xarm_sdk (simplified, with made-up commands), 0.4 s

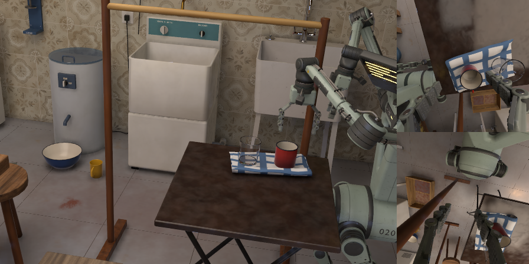R 331 -50 943, 14 -2 -99, 0 100 -2, 60. L 469 196 947, 0 0 -100, 100 7 0, 104. Camera 584 1843 1664, 13 -90 -42, -98 -17 6
right.set_servo_cartesian([331.1, -50.1, 942.6, -178.8, 8.3, -179.8])
right.set_gripper_position(438)
left.set_servo_cartesian([468.5, 196.5, 947.5, -180.0, 0.1, 94.2])
left.set_gripper_position(763)

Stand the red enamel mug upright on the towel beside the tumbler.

right.set_servo_cartesian([331.2, -50.0, 942.4, -178.8, 8.3, -179.8])
left.set_servo_cartesian([428.7, 265.5, 965.2, -180.0, 0.0, 103.0])
